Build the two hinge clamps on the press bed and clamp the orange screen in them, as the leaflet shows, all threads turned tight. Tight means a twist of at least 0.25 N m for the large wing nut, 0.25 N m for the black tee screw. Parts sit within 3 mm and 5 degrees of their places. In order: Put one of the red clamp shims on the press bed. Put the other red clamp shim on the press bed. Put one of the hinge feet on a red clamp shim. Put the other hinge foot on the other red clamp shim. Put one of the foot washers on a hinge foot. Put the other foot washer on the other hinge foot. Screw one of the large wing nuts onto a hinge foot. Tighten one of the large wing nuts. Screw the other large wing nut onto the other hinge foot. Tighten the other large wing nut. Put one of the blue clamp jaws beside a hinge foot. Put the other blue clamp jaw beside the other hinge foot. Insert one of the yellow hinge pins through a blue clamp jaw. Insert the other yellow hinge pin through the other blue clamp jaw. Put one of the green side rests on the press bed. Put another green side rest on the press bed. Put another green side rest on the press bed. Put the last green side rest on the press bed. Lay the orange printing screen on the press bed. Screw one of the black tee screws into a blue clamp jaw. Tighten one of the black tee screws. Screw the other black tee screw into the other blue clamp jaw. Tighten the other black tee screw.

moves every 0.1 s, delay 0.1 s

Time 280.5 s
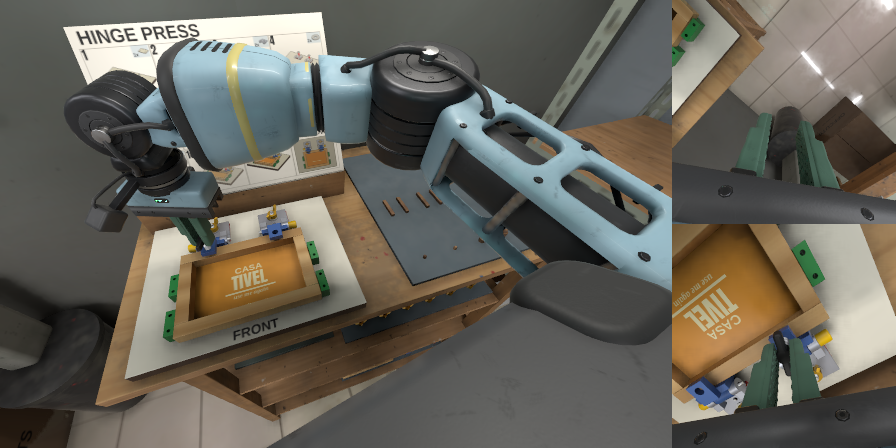C548 R443587316501600500401501513012e520529315 L400547257500600500437500422025e368523194 E474548

R500500500500555500500
R500500500500555500500
R500500500500554500500
R500500500500555500500e499493498
R500500500500555500500
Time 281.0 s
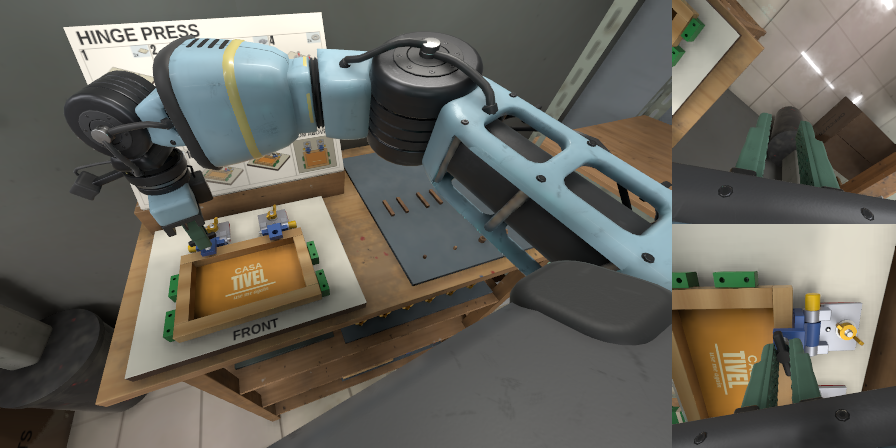C548 R443587316501600500458501591012e519527314 L400547257500600500437500422025e368523194 E474548

R500500500500555500500
R500500500500554500500
R500500500500555500500
R500500501500554500500e497489496
R500500501500555500500
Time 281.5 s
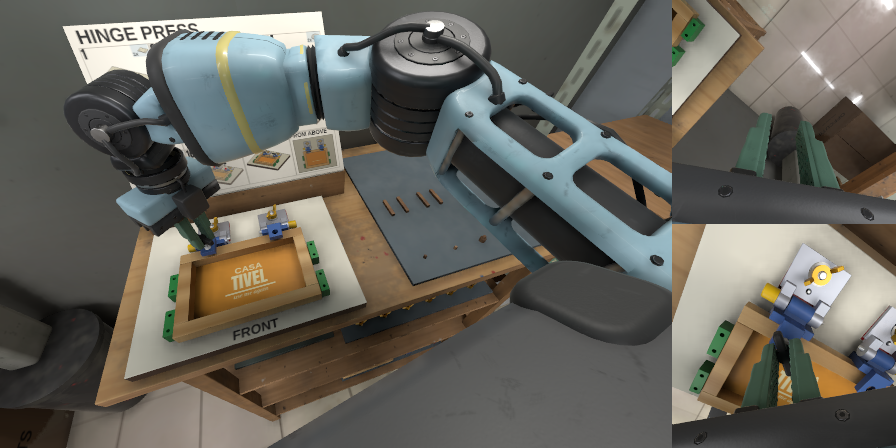C548 R443586316501600499555500583012e519524313 L400547257500600500437500422025e368523194 E474548

R500500501501555499500
R500500501501555499500
R500500501500543500510
R500500501500521500508
hold
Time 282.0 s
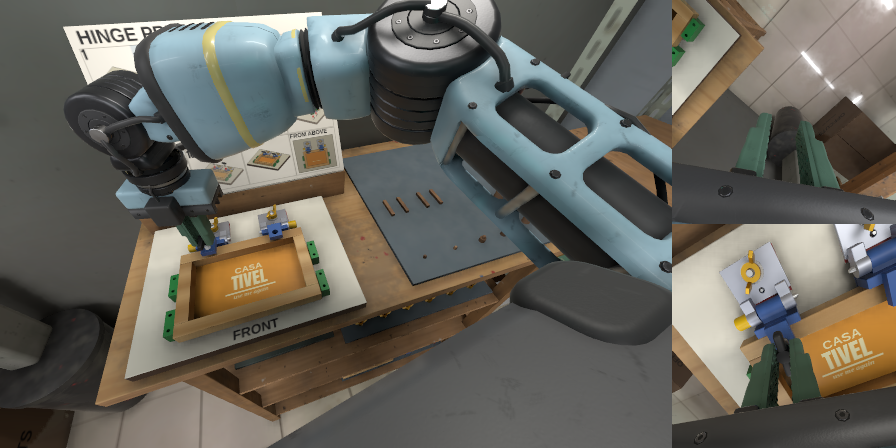C548 R443587316501600499600499503016e519519312 L400547257500600500437500422025e368523194 E474548

hold
R500495499501496500500
R500486499501488500500
R500484500500476500500
R500491500499462500500
